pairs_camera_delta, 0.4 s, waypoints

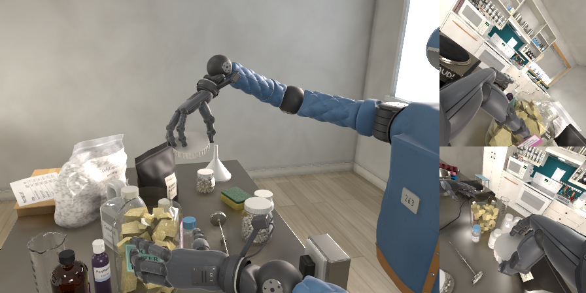R -65 -19 1013, 10 99 7, -87 12 -47, 75, tips 19 3 124, 27 84 125, 6 105 124, -18 108 121. L -95 173 689, -48 -17 86, 88 -11 47, 96, tips 17 13 122, 29 -106 124, 6 -107 124, -18 -107 121. Camera 559, 1 -95 -32

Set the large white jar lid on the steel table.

R: position x=+10 y=+59 z=+64 rotation rx=+0.1 ry=+0.0 rz=-0.3 grip=-13 thumb thumb_x=-1 thumb_y=+4 thumb_z=+0 index index_x=+0 index_y=+2 index_z=+0 middle middle_x=+0 middle_y=-8 middle_z=+1 ring ring_x=+0 ring_y=-2 ring_z=+0 | L: position x=+7 y=-11 z=-17 rotation rx=+0.1 ry=+0.0 rz=+0.0 grip=-1 thumb thumb_x=+0 thumb_y=+0 thumb_z=+0 index index_x=+0 index_y=+0 index_z=+0 middle middle_x=+0 middle_y=+0 middle_z=+0 ring ring_x=+0 ring_y=+1 ring_z=+0
